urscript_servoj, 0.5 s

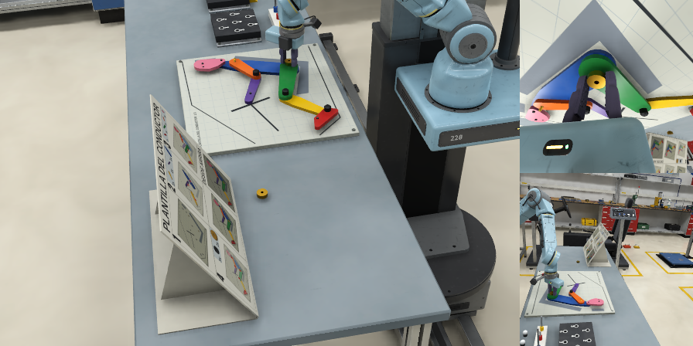R joints 100 45 -36 114 35 41 -132, -215 -376 48, 0 0 -100, 71 70 0, 25. Torso joints 515. Base. Camera 1469 -709 1061, -76 10 -64, 17 98 -5
servoj([1.7471, 0.7940, -0.6222, 1.9932, 0.6091, 0.7134, -2.2993])
rq_move(166)
set_torso([0.515])
set_base([0.000, 0.000, 0.0000])

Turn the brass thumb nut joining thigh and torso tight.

servoj([1.6792, 0.8323, -0.7141, 1.9850, 0.6800, 0.7806, -2.0263])
rq_move(253)
set_base([0.000, 0.000, -0.0003])
